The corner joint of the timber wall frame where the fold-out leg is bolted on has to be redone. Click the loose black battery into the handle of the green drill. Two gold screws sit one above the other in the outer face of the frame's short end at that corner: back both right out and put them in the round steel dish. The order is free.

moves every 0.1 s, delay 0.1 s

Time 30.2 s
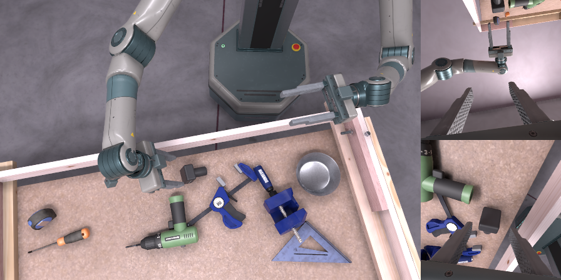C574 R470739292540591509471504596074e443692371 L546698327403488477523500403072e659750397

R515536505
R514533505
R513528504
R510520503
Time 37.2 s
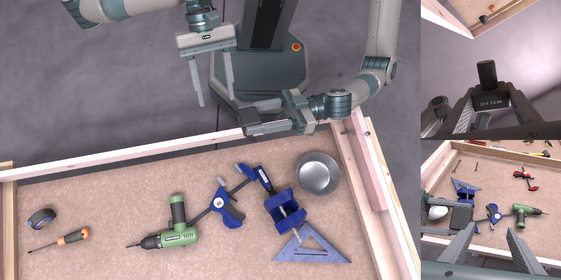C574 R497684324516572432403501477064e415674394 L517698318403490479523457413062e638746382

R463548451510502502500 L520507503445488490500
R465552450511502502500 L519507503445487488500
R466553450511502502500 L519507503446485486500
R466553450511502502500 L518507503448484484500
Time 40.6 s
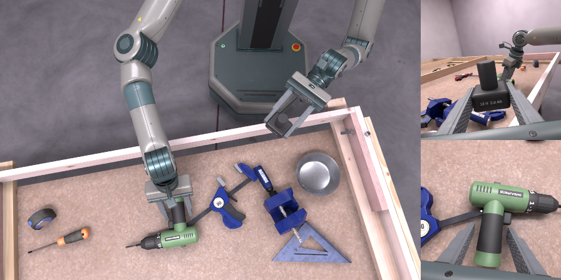C574 R470761261510589456402502483064e443701374 L542722320434508426425500567062e634768418

hold
R501498501500500500460
R501498501500500500460
R501498501500500500460
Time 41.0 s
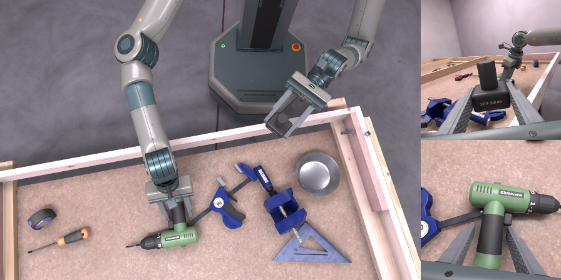C574 R470761261510589456402502483047e443701374 L542722320434508426425500567062e634768418

R501498501500500500490
R501498501500500500490
R501498501500500500490
R501497501
R501494501
R501486502499500499500
R502476502496500499500
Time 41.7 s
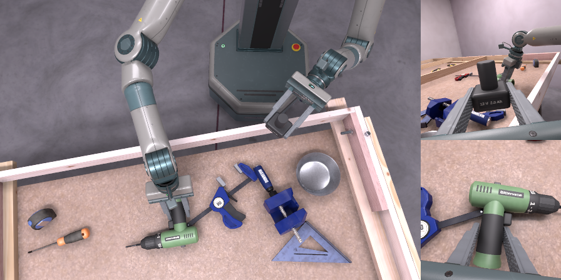C574 R470761261510590457402502483046e443701373 L542722320434509426425500567062e634768418

R504465504492500498500
R507456507487500498500
R509449507483500497500
R509451509482500497500
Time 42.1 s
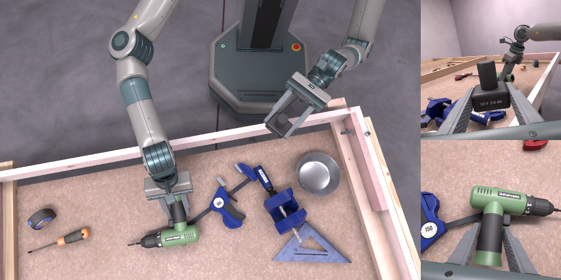C574 R471753262511587452402503483046e438699376 L542722320434509426425500567062e634768418

R507462507486500498500
R505476505490500499500
R503486502
hold
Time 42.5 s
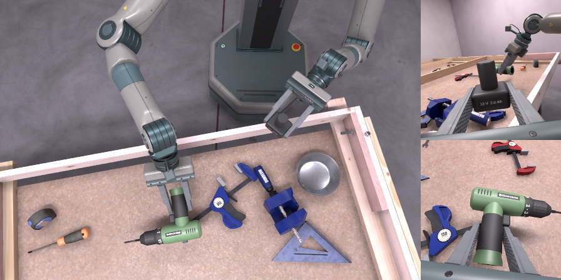C574 R473740264513578438402503483046e430699383 L542722320434508426425500567062e634768418

hold
R501495501497500500500
hold
R501496502497500501500
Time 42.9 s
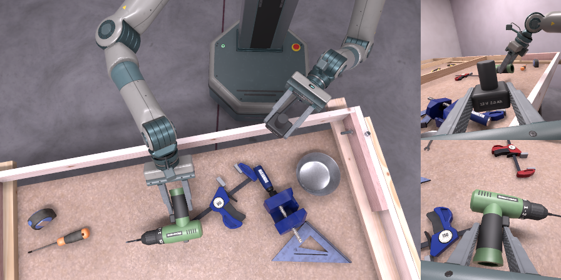C574 R474739264514577437402503483046e430699384 L542722320434509426425500567062e634768418

R499499503499501501490
R501499502499500500490
R501501502500500499490
hold
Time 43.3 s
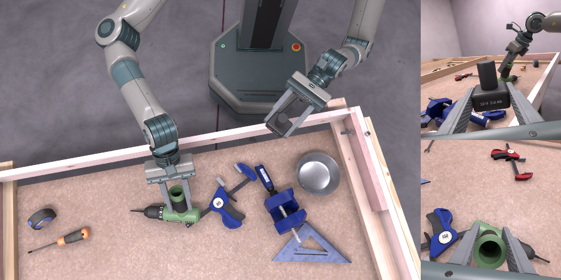C574 R473738264512575435402501482044e429699384 L542722320434508426425500567062e634768418

hold
R499502504
R497505507
R493509511499500498500
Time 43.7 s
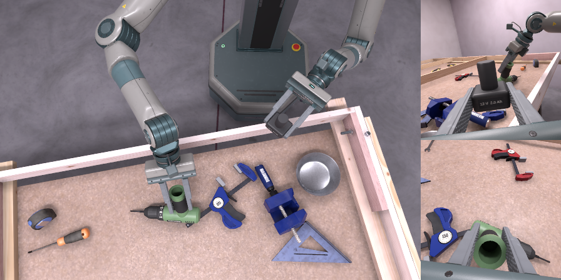C574 R474738264512575435402500482044e429699384 L542722320434508426425500567062e634768418

R490513514497500498500
R488520515497500497500
R487527513497501496500
R486533508498501495500
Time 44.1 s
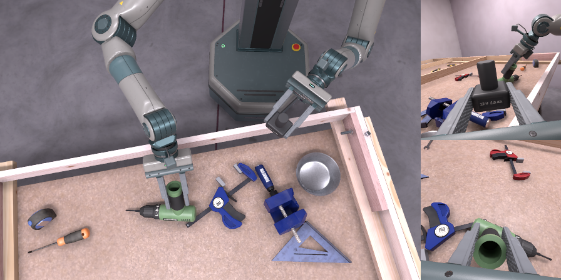C574 R471740268511571431402497482045e425702390 L542722320434508426425500567062e634768418

R485540503500501495500e496513511 L500500499
R486544496500500495500
R489542491500499494500
R491537487500499494500
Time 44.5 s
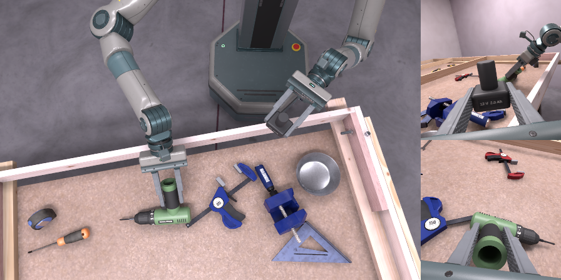C574 R465747269510566426402496483046e422706396 L542722321434508426425500567062e635768418

R493535488 L500498501
R495534491507501495500
R496535492508501495500
R498533495
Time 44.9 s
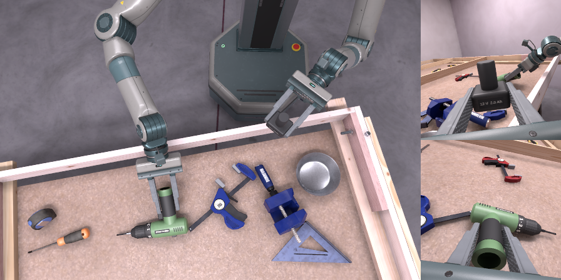C574 R462752264512558420402495482046e423710397 L543722321434508426425500567062e634768418

R499534498511500494530
hold
hold
R501498502500500500500 L501498502
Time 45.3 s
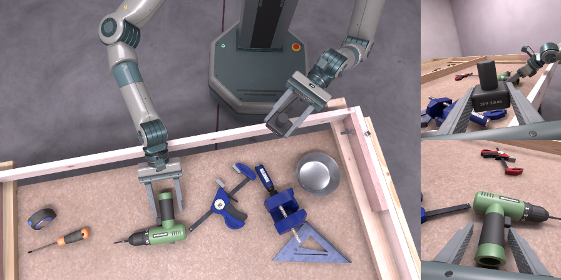C574 R462761262512560421402498482076e426713396 L542723320434509426425500567062e634769418

R502497502
hold
L501499501
hold
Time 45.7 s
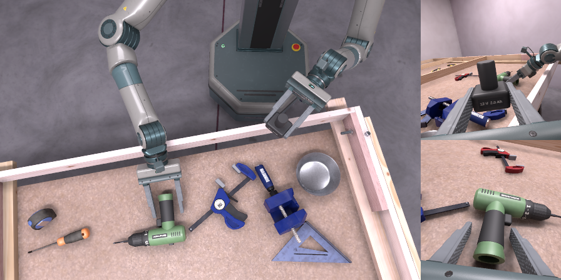C574 R461761262512560421402497482076e425713396 L542723320434508426425500567062e634769418

R501498501500500500506
R501495501
R501490501
R501484500503500500500
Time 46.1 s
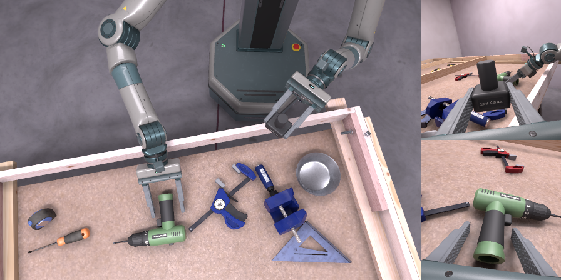C574 R461761262512560421402498483082e425713396 L542723320434509426425500567062e634768418

R500481499507501500500
R498483497513501501500
R498488497519502501500
R498494497522502501500
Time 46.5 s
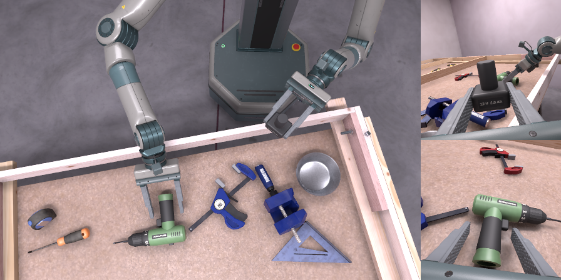C574 R461756262512566426401499483082e426709393 L542723320434508426425500567062e634768418

R499499496522502500500
R501505495517501500500
R503508492511501500500
R503510492506501500500
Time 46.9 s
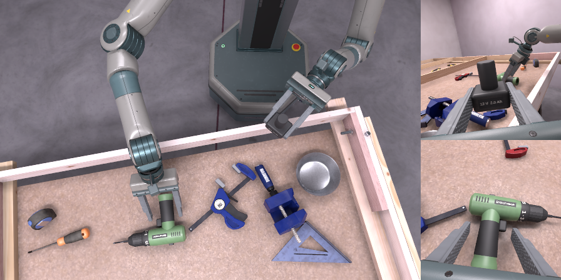C574 R460755260511581442401502485082e434701381 L542723320434509426425500567062e634768418

R503510491
R502508494
R502505496500500501460
R501501498500500501460
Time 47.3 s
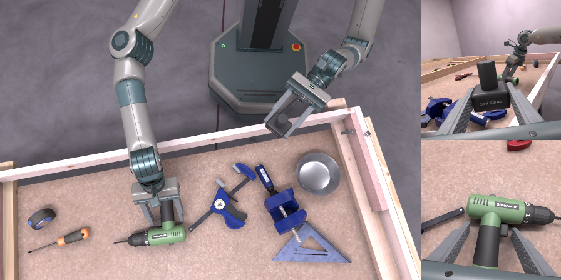C574 R461759257511585449401504486082e440700376 L542723320434509426425500567062e634768418

R501499499500500501460
R501499500499500500490
R501499500499500500490
R501499501499500500490
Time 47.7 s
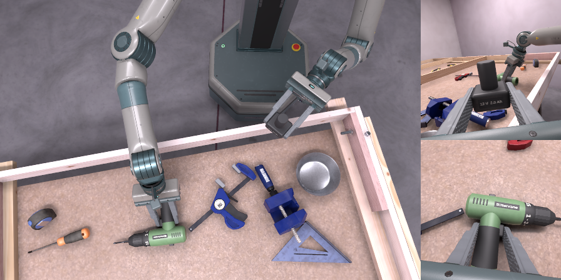C574 R461760256510585449401504486047e441700375 L542723320434508426425500567062e634768418

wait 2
R501498501
R501494501
R501488502
R502478503498499500500
R504466504496498500500
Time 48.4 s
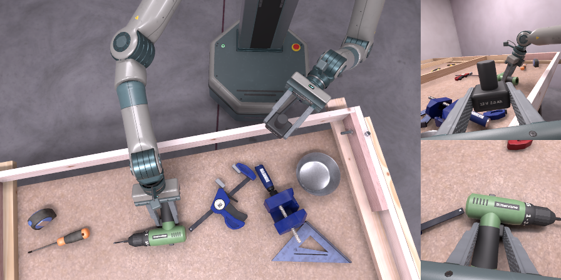C574 R461760256510586449401504486047e441700375 L542723320434509426425500567062e634769418

R508456506490496499500
R511451510486493498500
R513454511483492497500
R513460511484492497500
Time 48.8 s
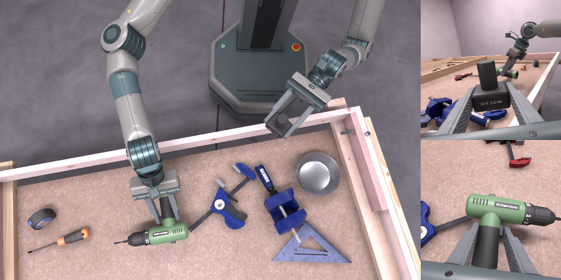C574 R464746258515580442402504480047e434698379 L542723320434508426425500567062e634769418

R510472508488494497500
R507481505492496498500
hold
R502494502497499500500
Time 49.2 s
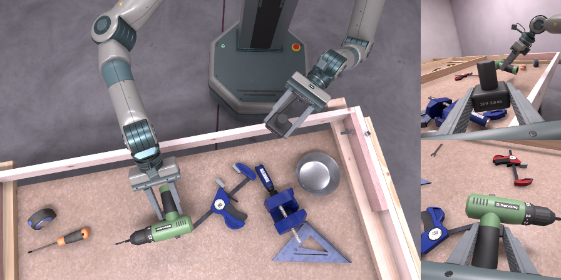C574 R467738261522571434404504473047e427699386 L542723320434509426425500567062e634768418

hold
L501498502
R501495501497500501500
hold
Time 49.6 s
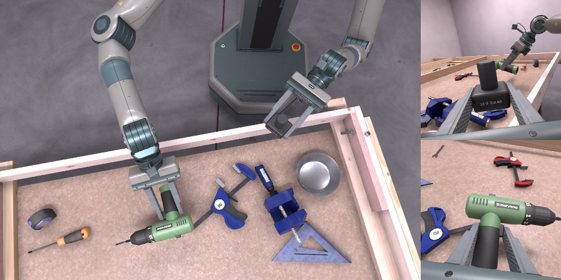C574 R467738261522571433404504472047e426699387 L542723320434509426425500567062e634768418

R501496501
hold
R503494503497498499500
R507490505496496497500
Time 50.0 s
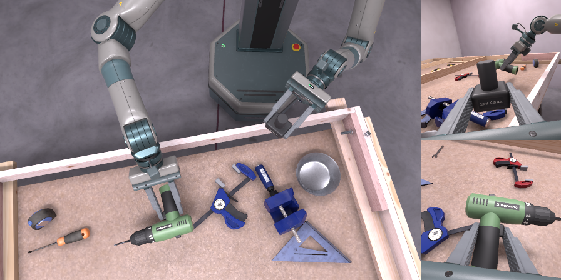C574 R467738260522570432404503472047e426699387 L542723320434509426425500567062e634769418

R515483510494492494500
R522476514492489491500
R531469519490484487500
R537463523488481484500
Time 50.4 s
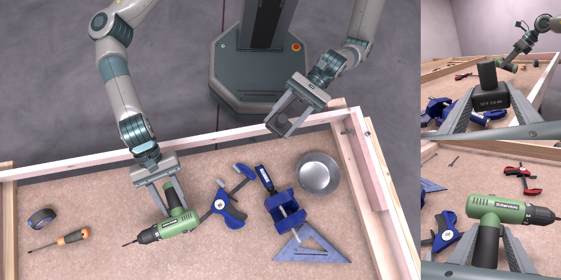C574 R472733264535564432408509462047e424700390 L542723320434509426425500567062e634769418

R541458527486480483500
R544457531485480482500
R545456533484480481500
R545455535484480481500
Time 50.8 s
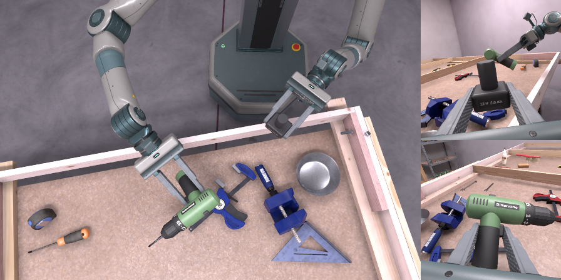C574 R487720273563544436424519438047e421704396 L542723320434509426425500567062e635768418

R546455537483481480500
R546455539483482480500
R547455541483482479500
R545455542483483479500
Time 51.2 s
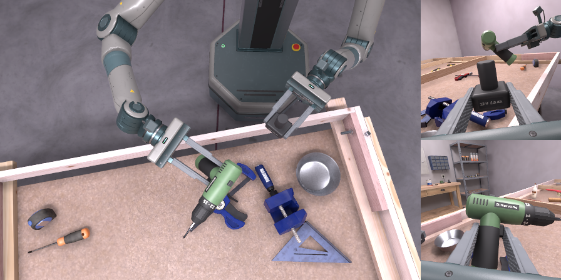C574 R502706285584515447445520419047e423715400 L542723320434509426425500567062e635768418

R545456544482483479500
R543457545482484478500
R542457546482485477500
R541458547482486477500
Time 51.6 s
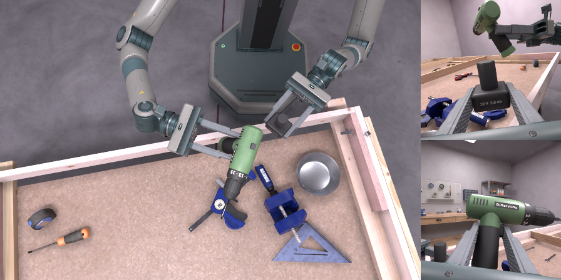C574 R517691300592484465467513407047e433729401 L542723320434509426425500567062e634768418

R541463546484486479500
R541470543486487482500
R543480536490489486500
R544490530493490490500
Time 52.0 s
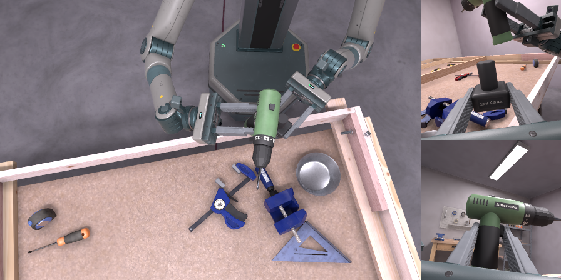C574 R530680314589457485484501401047e450743400 L542723320434509426425500567062e634769418

R543498524496491494500
R539502518498493497500
R531503513499495499500
R523502509499496500500
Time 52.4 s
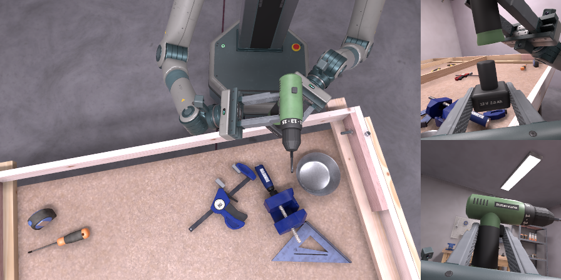C574 R544680322587451496494498400047e462749398 L542723320434509426425500567062e634769418

R514501506
hold
hold
hold
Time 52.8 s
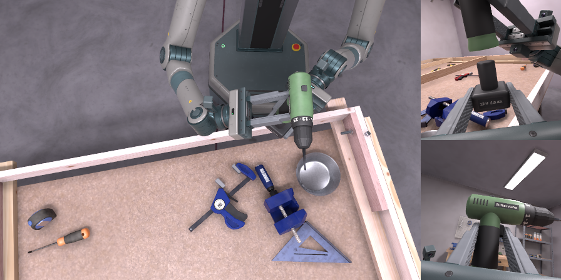C574 R549681323587451498497498400047e465749397 L542723320434509426425500567062e634769418

R501497502500500499500
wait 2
R501496502499500498500 L500497502
R500495502500500497500 L500495502e495501499
R499495501500500496500 L500491502e491501499
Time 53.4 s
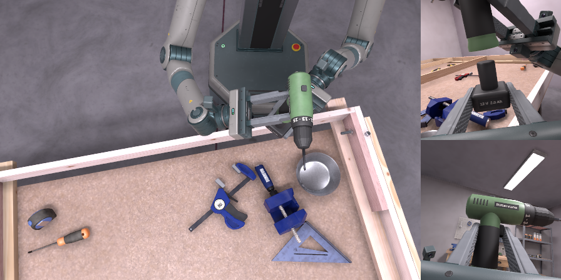C574 R549681323587450498497498400047e465750398 L542723320434508426425500567062e634769418

R498495501500500495500 L500489502499500500500e488502500
R497495501500500494500 L500488502e487502500
R497495501500500495500 L500489502e486502501
R498494501500500496500 L501491502499500501500e487502502
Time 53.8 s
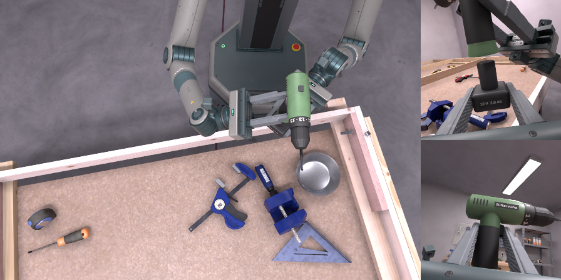C574 R548680323584446497497500400047e468752399 L542720320434508426426500567062e631769418

R500495502500500497500 L501492501e488502502
R501496502 Le492501501
L500497501
hold
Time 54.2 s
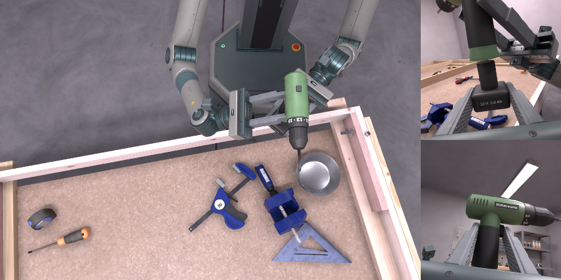C574 R547680323582443497497501400047e469753400 L542718320433507426426500567062e626770419

hold
hold
hold
L500498502
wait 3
L501498502
L502497502
L502495502
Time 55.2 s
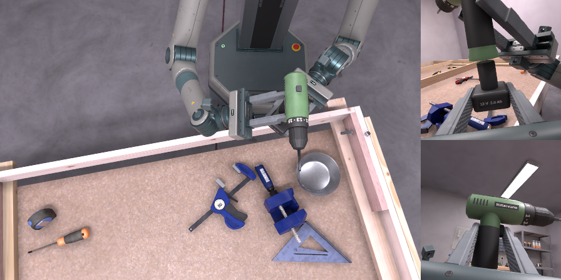C574 R547680323582443497497501400047e469753400 L542717320433507426426500567062e626770420

L502493501
L501490501
L501489501
L501490502
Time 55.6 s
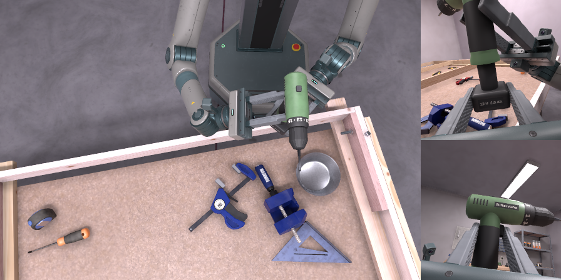C574 R547680323582443497496501400047e469753400 L542716321433507426426500567062e626770419

hold
L500496502
hold
L500498501
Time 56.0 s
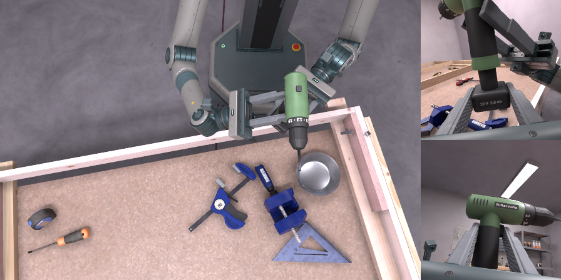C574 R547680323582443497497501400047e469753400 L542714321434507426425500567062e625769417

hold
hold
L500497502500503500500
L500495502500506500500
L499493502500511500500
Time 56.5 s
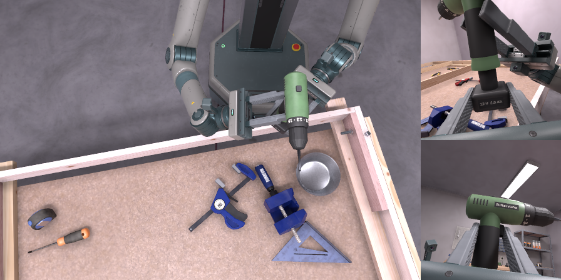C574 R547680323582443497497501400047e469753400 L542714321432507427427500568062e626769417

L499492503500514500500
L499492503500514500500
L500493503500512500500
L500494503500508500500
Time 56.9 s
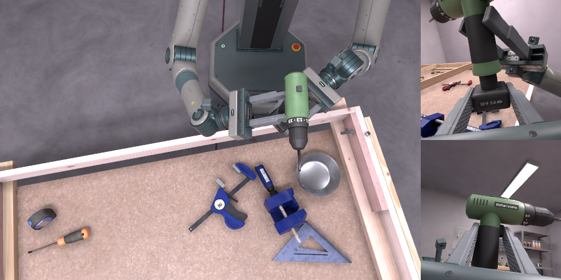C574 R547680323582443497496501400047e469753400 L542712321423508437437500577062e637764409

hold
hold
hold
hold
L500498502500504501500
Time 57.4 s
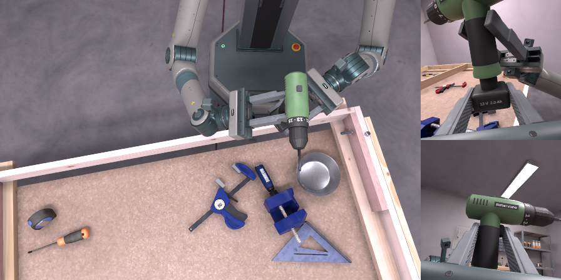C574 R547680323582443497497501400047e469753400 L542711321419508442442500582062e642761405

L499497502500508501500e522487487
L499496503500513500500
L499494504500518500500
L499493505500521500500
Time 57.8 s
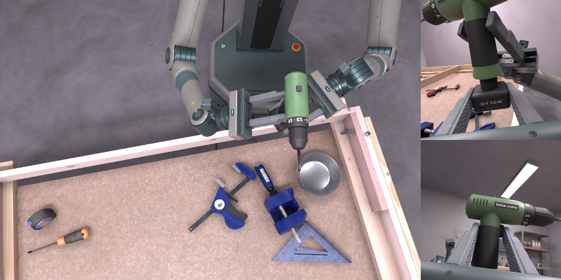C574 R547680323582443497496501400047e469753400 L541710322413507451451500587062e648758401

L499493505500522500500
L500493504500522500500
L500493505501522500500
L499492505501522500500
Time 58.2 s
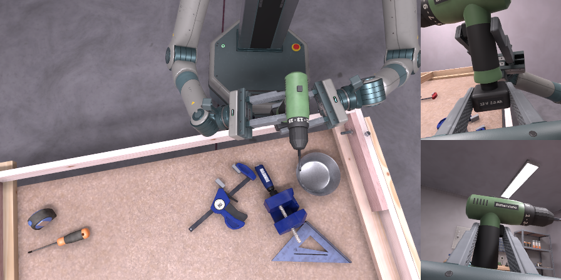C574 R547680323582443497497501400047e469753400 L541709323403508476476500597062e660746391

L499491506500521501500
L499491505500516501500
L499492504500511501500
L500494503500506500500
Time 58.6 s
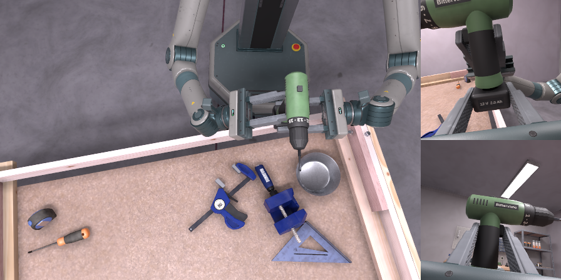C574 R547680323582443497497501400047e469753400 L541707324400507499499499600062e658740383

L500495503
hold
hold
L500498501
hold
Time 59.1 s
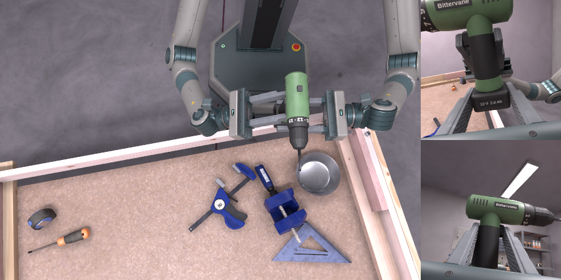C574 R547680323582443497497501400047e469753400 L541705324400507503503499600062e656738381

hold
R500498502500500500527
hold
hold
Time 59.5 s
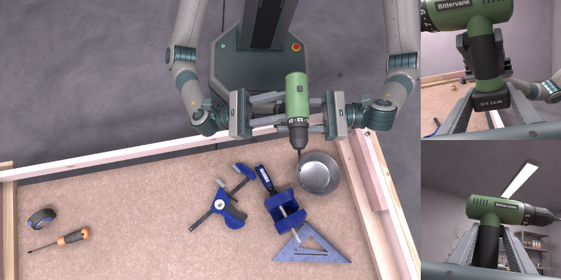C574 R547680323582443496496501400052e469753400 L541705324400507503503499600062e656738381

hold
hold
hold
hold
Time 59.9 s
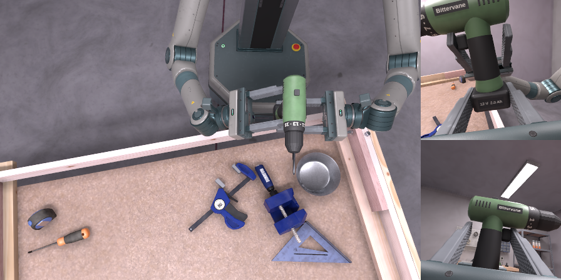C574 R547679323582443496496501400075e469753400 L541706324400508503503498600062e657738381

R499500502
R495500502
R487501502
R479500502499500501500
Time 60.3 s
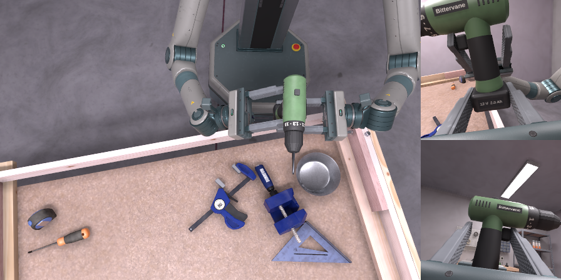C574 R547680323582443497496501400075e469753400 L541706324400508503503498600062e657738381

R473499504499500503500 L501498502
R476496506497500508500 L502501502499499501500
R484491509495500515500 L503504502
R494486511493500522500 L505507501498498501500
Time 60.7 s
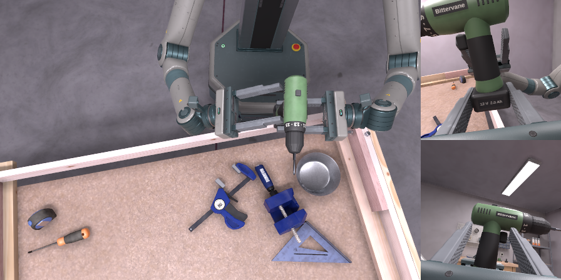C574 R538680324585448497496499400074e462751401 L541707324400508502502498600062e657738382

R502483512492500527500 L506510501498497502500
R506483513492500529500 L507511501498497502500
R507482513491500530500 L507511502499497502500
R506483513492501529500 L508510501499497501500
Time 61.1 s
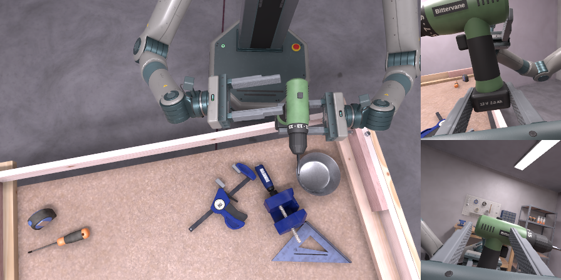C574 R539674328597477501498489401074e446736395 L543711324400506499499499600062e658741385

R505484511492501527500 L507509501499497501500
R504488509494501522500 L506507501
R502491507495500516500 L503504501498499501500
R501494505497500509500 L502501501
